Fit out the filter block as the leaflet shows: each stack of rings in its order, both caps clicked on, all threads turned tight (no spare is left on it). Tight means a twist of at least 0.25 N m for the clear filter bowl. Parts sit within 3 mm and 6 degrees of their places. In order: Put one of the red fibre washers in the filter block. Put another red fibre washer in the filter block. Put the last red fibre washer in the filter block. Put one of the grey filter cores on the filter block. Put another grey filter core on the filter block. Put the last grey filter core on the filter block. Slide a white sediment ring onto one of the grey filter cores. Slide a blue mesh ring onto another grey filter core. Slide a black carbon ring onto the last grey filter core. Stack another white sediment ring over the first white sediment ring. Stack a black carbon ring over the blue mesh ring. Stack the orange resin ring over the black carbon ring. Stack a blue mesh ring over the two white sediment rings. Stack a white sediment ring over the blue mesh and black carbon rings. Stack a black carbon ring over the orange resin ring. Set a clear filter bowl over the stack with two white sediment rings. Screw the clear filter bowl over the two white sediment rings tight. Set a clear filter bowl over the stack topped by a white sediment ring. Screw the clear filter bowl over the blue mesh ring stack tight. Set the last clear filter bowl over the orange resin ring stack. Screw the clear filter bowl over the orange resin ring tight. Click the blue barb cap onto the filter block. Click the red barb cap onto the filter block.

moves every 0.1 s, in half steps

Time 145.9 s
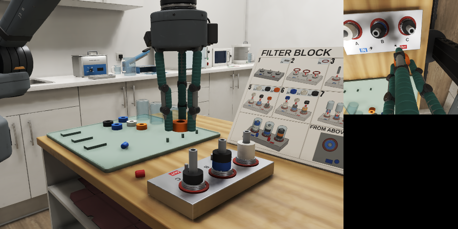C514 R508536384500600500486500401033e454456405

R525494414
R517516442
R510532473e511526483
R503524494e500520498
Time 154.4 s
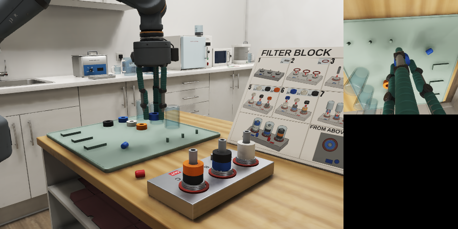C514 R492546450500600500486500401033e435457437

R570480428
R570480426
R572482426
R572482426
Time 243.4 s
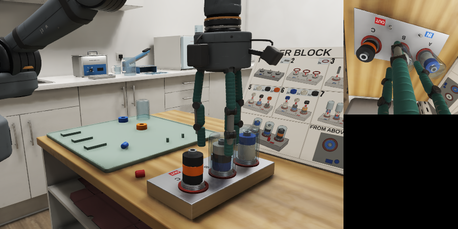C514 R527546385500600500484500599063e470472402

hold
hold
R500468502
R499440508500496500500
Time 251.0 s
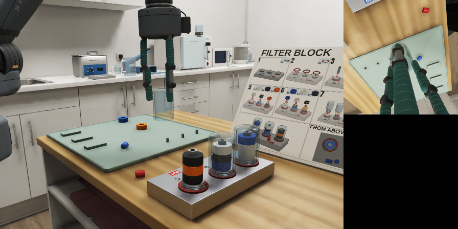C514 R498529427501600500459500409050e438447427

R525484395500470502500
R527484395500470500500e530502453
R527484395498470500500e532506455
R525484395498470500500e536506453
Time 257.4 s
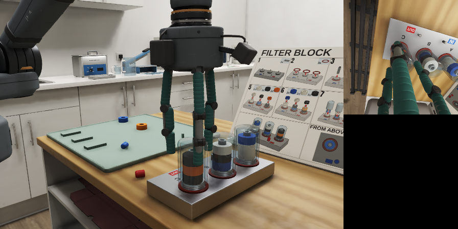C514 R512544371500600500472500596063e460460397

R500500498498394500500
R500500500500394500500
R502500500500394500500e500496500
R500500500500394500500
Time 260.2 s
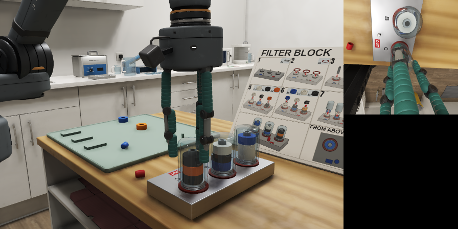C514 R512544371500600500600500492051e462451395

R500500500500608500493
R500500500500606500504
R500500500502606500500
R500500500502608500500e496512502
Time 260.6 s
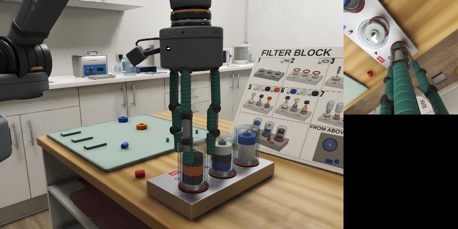C514 R512544371500600500563500422050e462452396

R500500500502608500500
R500500500502606498500
R500500500502606498500
R500500500502608498500
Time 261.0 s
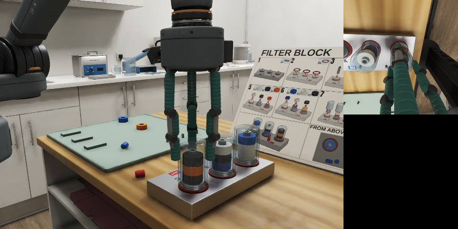C514 R512544371499600499486499401050e462454396

R500500500502608498500
R500500500502606498500
R500500500502606498500
R500500500500608498500e492510505
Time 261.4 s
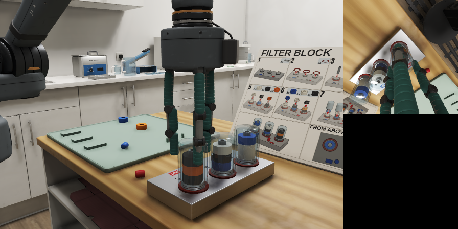C514 R512545371499600500418499442050e462455396

R500500500500608498500
R498500500500606498500
R498500500500606498500
R498500500500606498500
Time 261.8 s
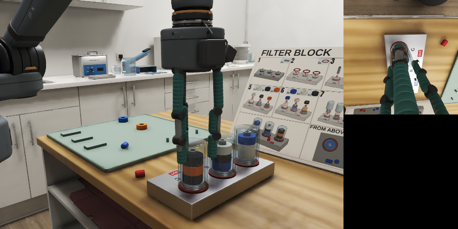C514 R512545371499600500402499520050e461457397

R498500500500606498500
R498500500500608498500
R498500500500608498500
R498500500500606500500
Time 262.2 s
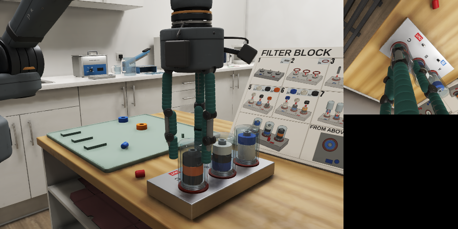C514 R512545371500600500447499585050e461458397

R498500500500606500500
R498500500500608500500
R498500500500608500500e494518501
R498500500500606500500
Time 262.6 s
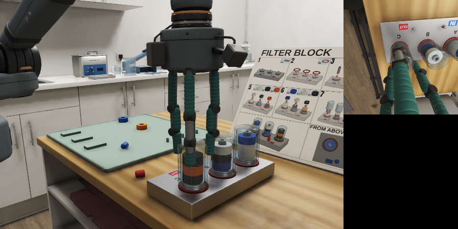C514 R512545371500600500525500597050e460461397

R498500500500600498500
R500500500500562500500
R500500500500522500500
hold
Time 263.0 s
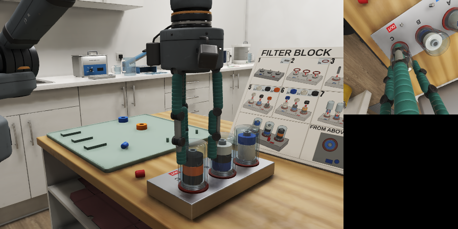C514 R512545371500600500560500580050e460462397

hold
R500500500500496500512
R500500500500486500500
R500500500500450500500
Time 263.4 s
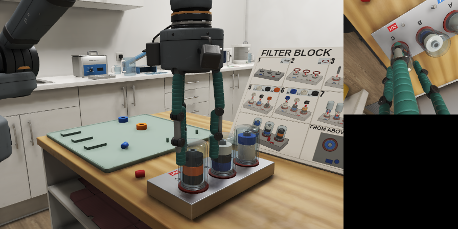C514 R512545371500600500552500586061e460462397

R500500502500412500500
R500500502500396500500
R500500500500394500500
R500500498500392500500e500498498
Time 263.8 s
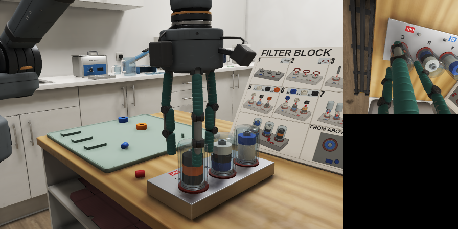C514 R512545372500600500477500597063e460460397

R500500498500392500500
R498500500500394500500
R500500500498394500500
R502500500498392500500
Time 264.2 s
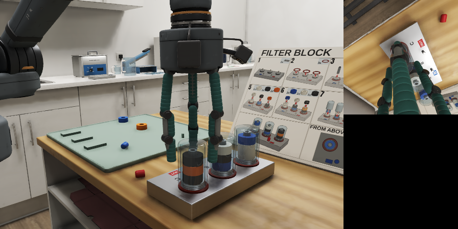C514 R512545371500600500413500549063e460459397

R500500500500392500500
R500500500500394500500
R500500500500394500500
R500500500500392500500e502500498
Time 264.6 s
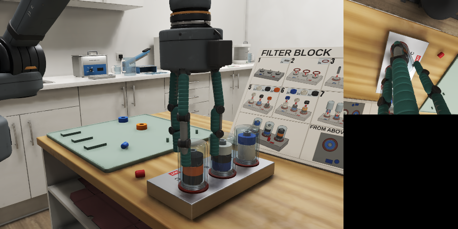C514 R512545371500600500404500470063e461456397

R500500500500392502500
R500500500498394502500
R500500498498394500500
R500500500500394500500
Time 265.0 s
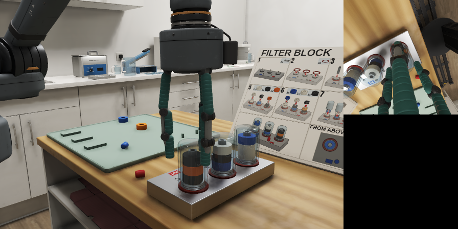C514 R512545371500600499456500410063e461455397

R500498500500394500500
R500500500500394502500
R500500500500394502500
R500500500500392500500
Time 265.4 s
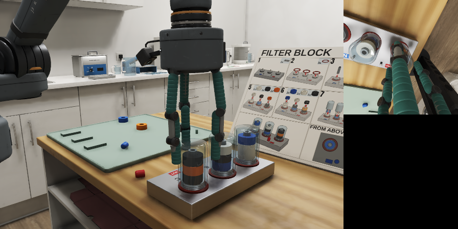C514 R512545371500600500545500410063e461453396

R500500500500392500500e498498500
R500500500498394500500
R500500500498394500500
R500502500500394502500
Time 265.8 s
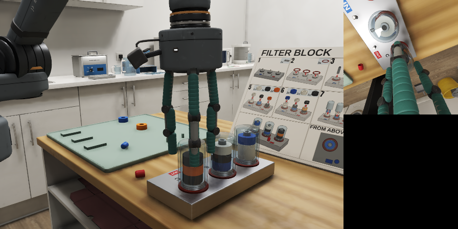C514 R512545371500600500592499461063e461452396

R500500500500394502500
R500500500500394500500
R500500500500400500482
R500500500500440500500
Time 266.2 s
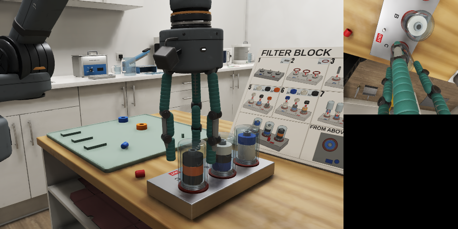C514 R512545371500600500594500534059e462451395

R500500500500490500500
R500500500500546500500
R500500500500588500500e495512506
R500500500500606500500
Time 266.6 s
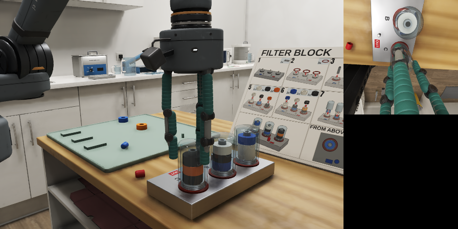C514 R512545371500600500600500493050e462451395

R500500500500608500493
R500500500500608500504
R500500500500606500500
R500500500500606498500
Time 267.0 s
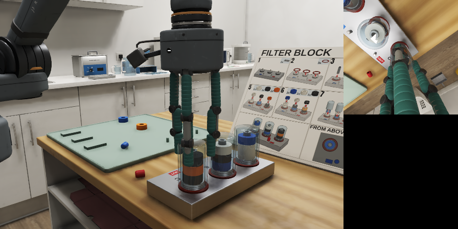C514 R512545371500600500563500423050e462453396

R500500500502608498500
R500500500502608498500
R500500500502606498500
R500500500502606498500e494514503
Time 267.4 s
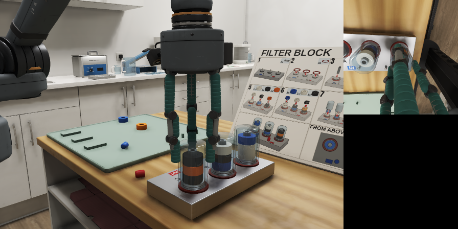C514 R512545371499600500488500401050e462454396

R500500500502608498500
R500500500500608498500
R500500500500606498500
R500500500500606498500
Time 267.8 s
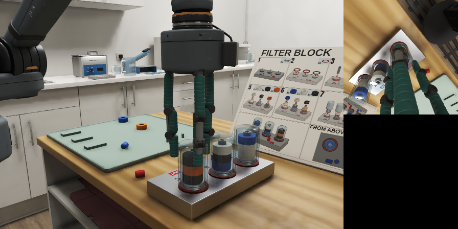C514 R512545371499600500419499441050e462456396

R500500500500606498500
R500500500500608498500
R500500500500608498500
R500500500500606498500
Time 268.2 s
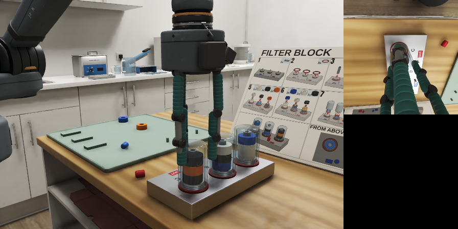C514 R512545371499600500402499519050e461458396

R500500500500606498500
R500500500500606498500
R500500500500608498500
R500500500498608498500
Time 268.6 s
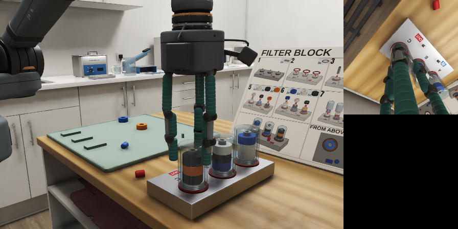C514 R512546371499600501446499584050e461459396

R500500500498606498500e492516503
R500500500500606498500
R500500500500608498500
R500500500500608498500
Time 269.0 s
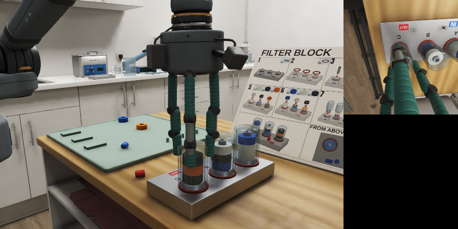C514 R512546371500600501525500597050e460461397

R500500500500600500500
R498500500500560500500
R498500500500520500500
hold
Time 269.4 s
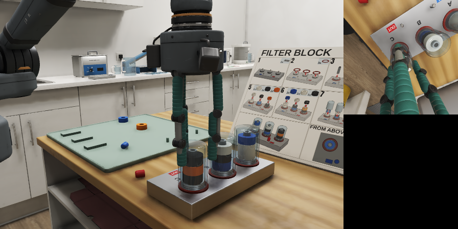C514 R512546371500600500558500581050e460462397

hold
R498500500500496500512
R498500500500486500500
R500498500500450500500
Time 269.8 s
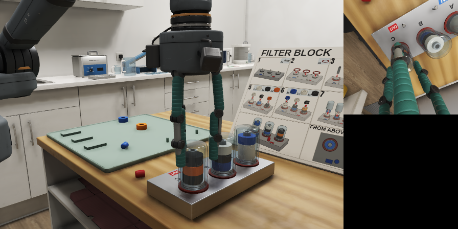C514 R512546371500600500550500586061e460462397

R502498500500414500500
R502500500498396500500
R500502500498392500500e500496502
R498500500500394500500
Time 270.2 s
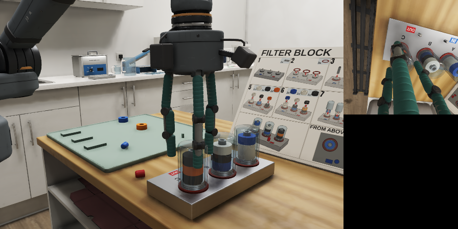C514 R512546372499600500475500597063e460460397

R500500500500394500500
R502500498500394500500
R500500500500394500500
R500500500500394500500
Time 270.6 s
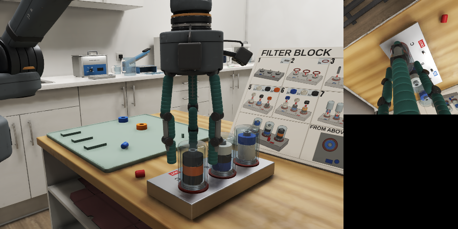C514 R512546371500600500413500549063e461458397

R500498500500394500500e500498500
R500500500500394500500
R500500500500394500500
R500500500498394500500
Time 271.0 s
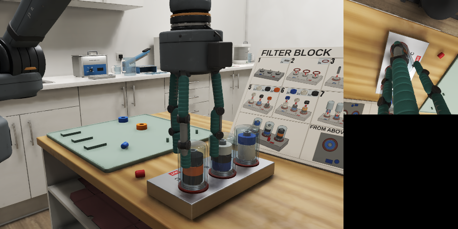C514 R512546371500600500404500471063e461457397

R500500500498394500500
R500500500500394502500
R500500500500394502500
R500500500500394500500
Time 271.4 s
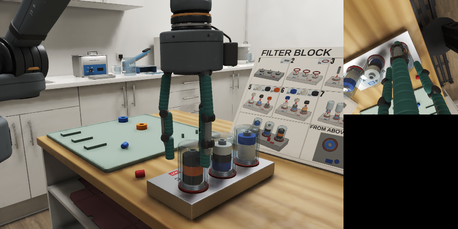C514 R512546371500600500456500410063e461455396

R500500500500394500500e498500500
R500500500500394500500
R500500500498394500500
R500500500498394500500
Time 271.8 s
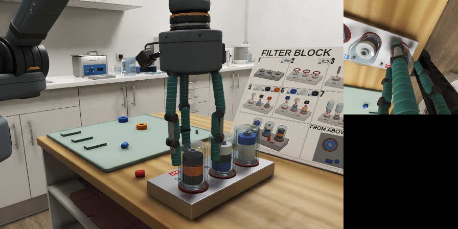C514 R512546371501600500534499406063e461454396

R500500500500394502500
R500500500500392502500
R500500498498394500500
R500500500498394500500
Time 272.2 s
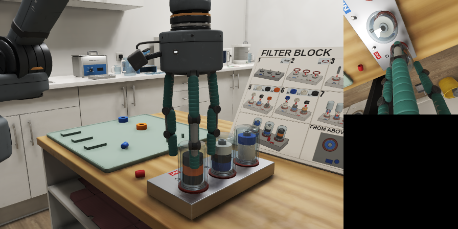C514 R512546371500600500592499460063e462452396

R500500502500402502484
R500500500500442500500
R500500498500490500500
R500500500500542500500
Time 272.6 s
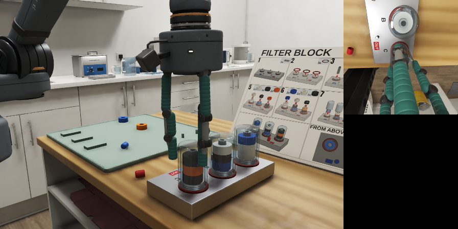C514 R512546371500600500599500489051e462451395

R500500500500580500500e498512504
R500500500500594500500
R500500500502596500495
R500500500502598500500
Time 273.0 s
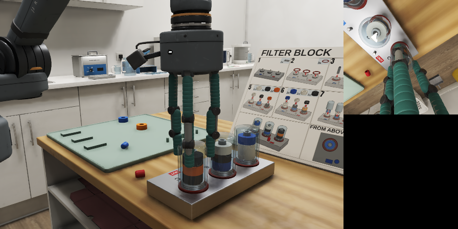C514 R512546371500600500568500427051e462453396

R500500500502598498500
R500500500502598498500
R500500500502598498500
R500500500502598498500
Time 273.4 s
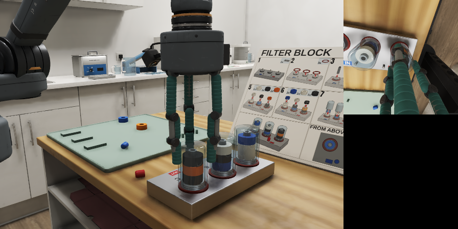C514 R512546371499600500501500400051e462454396

R500500500500596498500
R500500500500596498500e494512504
R500500500500598498500
R500500500500598498500
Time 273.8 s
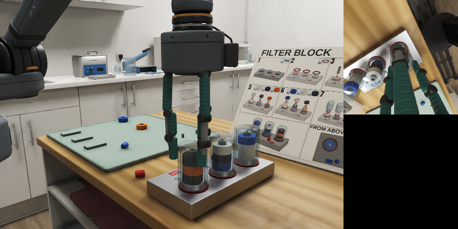C514 R512546371499600500426499432051e462457396

R500500500500596498500
R500500500500596498500
R500500500500598498500
R500500500500598498500
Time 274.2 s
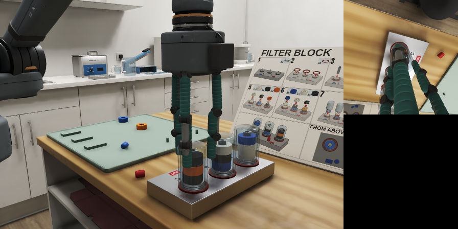C514 R512546371499600500400499490050e462457396

R498500500500596498500
R498500500500588498500
R498500500500582498500
R498500500500580498500
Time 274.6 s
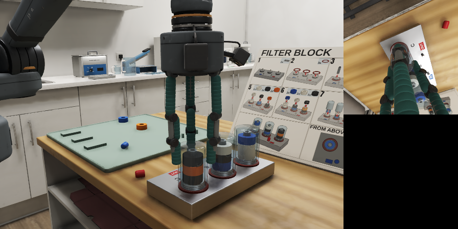C514 R512546371500600500416500554051e461458397

R498500500500580500500
R500500500500580500500
R500500500500582500500
R500500500500584500505e494514501
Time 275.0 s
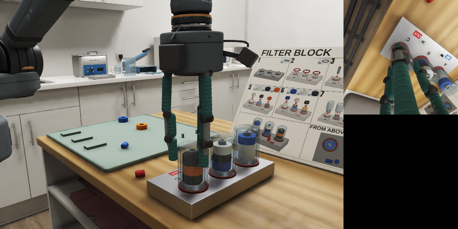C514 R512546372500600500459500591051e461459397

R500500500502578500500
R500500500500550500504
hold
hold
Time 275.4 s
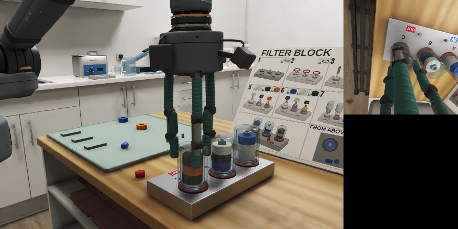C514 R512546371500600500487500599051e460461397

hold
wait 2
R500500500500498500512
R500500500500490500500
R500500500500462500500
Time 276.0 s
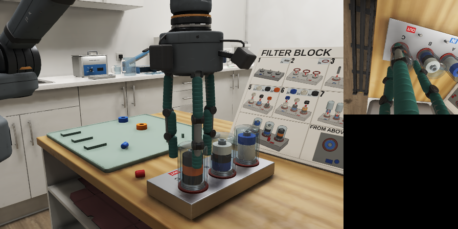C514 R512546371500600500483500599058e460461397

R500500500500434500500
R500500500500420500500
R500500500500426500483
R500500500500456500500
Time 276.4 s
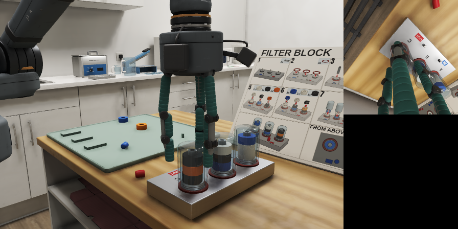C514 R512546371500600500435500576062e461459397

R500500500500492500500
R500500500500524500500
R500500500500546500500
R500500500500554500500
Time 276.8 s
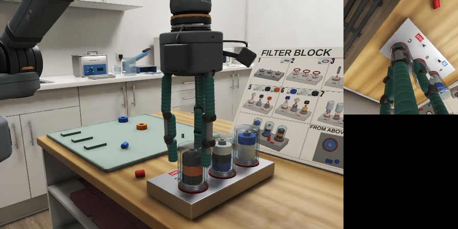C514 R512546371500600500444500583051e461459397

R500500500502556500493
R500500500502558500504e496510498
R500500498502554500500
R500500500500536500500
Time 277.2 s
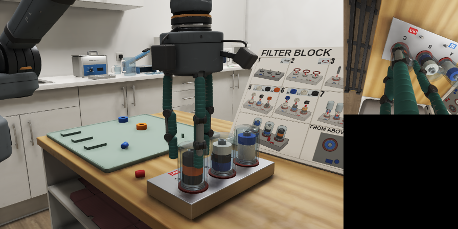C514 R512546371500600501480499598051e461461397

hold
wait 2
R500500500500504500504
hold
hold
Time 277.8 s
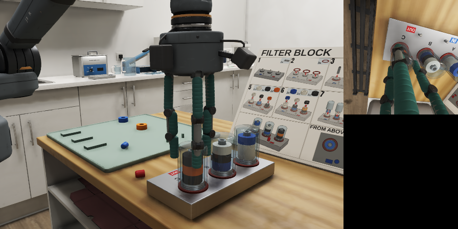C514 R512546371500600500485500599050e460461397

R500500500500502500512
hold
hold
hold
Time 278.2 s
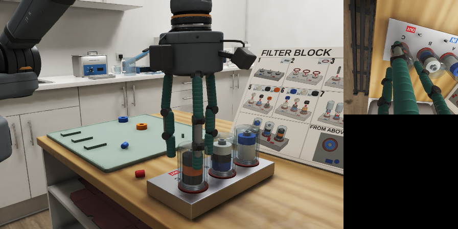C514 R512546371500600500486500599063e460461397

hold
hold
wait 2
R500472500500498500500
R498446502500488500500
